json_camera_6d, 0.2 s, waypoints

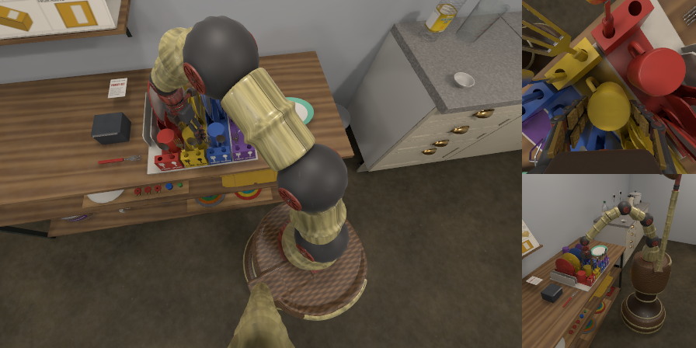R -288 -165 898, 0 41 91, -89 -42 19, 79. Base. Camera 837, 0 -40 -92
{"arm": {"position": [-0.288, -0.165, 0.898], "rotation": [-0.459, 0.811, -0.364, -0.889, -0.417, 0.192], "gripper": 0.079}, "base": [0.000, 0.000, 0.000]}

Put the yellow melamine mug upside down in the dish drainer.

{"arm": {"position": [-0.288, -0.165, 0.898], "rotation": [-0.459, 0.811, -0.363, -0.889, -0.417, 0.191], "gripper": 0.091}, "base": [0.000, 0.000, 0.000]}
